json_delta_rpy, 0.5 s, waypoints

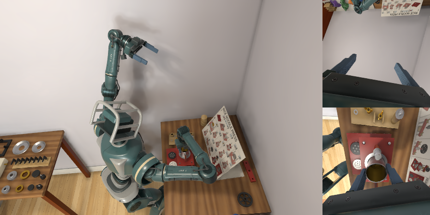R 356 -186 935, 1 0 -100, 91 -42 1, 55. L 346 19 1596, 33 -86 -39, 91 40 -10, 110. Base. Camera -181 -744 2212, 39 55 -73, 74 -66 -10

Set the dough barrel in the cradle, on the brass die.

{"right": {"position": {"x": 0.1, "y": 0.0, "z": -1.0}, "rotation": {"roll": -0.2, "pitch": 0.3, "yaw": 0.0}, "grip": 0.64}, "left": {"position": {"x": 0.0, "y": -0.3, "z": -0.1}}, "base": {"forward": 0.1, "left": 0.1, "turn_left": 0.0}}
